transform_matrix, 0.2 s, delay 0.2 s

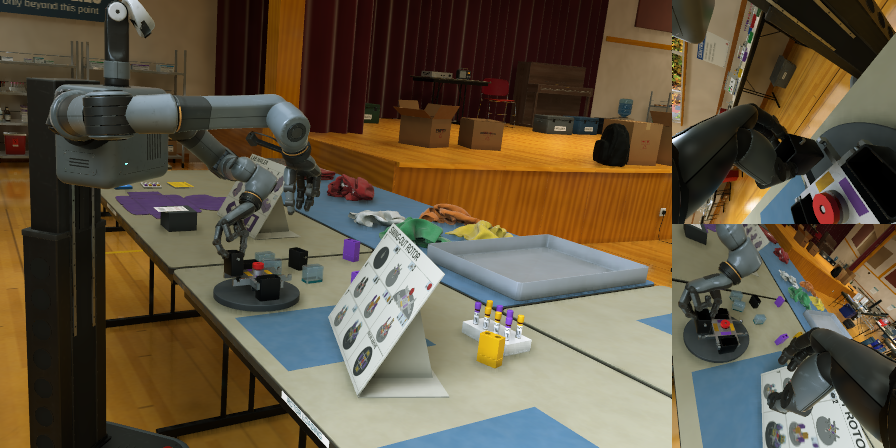R 591 -85 1122, 0 0 -100, 9 100 0, 45, tips 17 16 123, 26 78 124, 6 78 124, -13 40 66. L 359 80 934, 32 -31 -89, 69 73 -1, 29, tips 16 -25 123, 26 -71 124, 6 -71 125, -14 -43 56. Base. Camera 1076 -1466 1425, -26 94 -23, 95 29 8
right matrix: -0.996 0.093 -0.003 0.591 0.093 0.996 0.002 -0.085 0.003 0.002 -1.000 1.122; gripper: 0.045; thumb: 0.017 0.016 0.123; index: 0.026 0.078 0.124; middle: 0.006 0.078 0.124; ring: -0.013 0.040 0.066
left matrix: -0.649 0.689 0.323 0.359 0.613 0.725 -0.314 0.080 -0.451 -0.006 -0.893 0.934; gripper: 0.029; thumb: 0.016 -0.025 0.123; index: 0.026 -0.071 0.124; middle: 0.006 -0.071 0.125; ring: -0.014 -0.043 0.056
base: 0.000 0.000 0.000

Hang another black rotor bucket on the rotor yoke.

right index: 0.027 0.078 0.124; middle: 0.006 0.078 0.125; ring: -0.013 0.041 0.067
left matrix: -0.647 0.689 0.327 0.357 0.612 0.725 -0.315 0.081 -0.454 -0.004 -0.891 0.925; gripper: 0.014; thumb: 0.022 -0.064 0.106; index: 0.024 -0.050 0.117; middle: 0.006 -0.049 0.116; ring: -0.013 -0.043 0.056
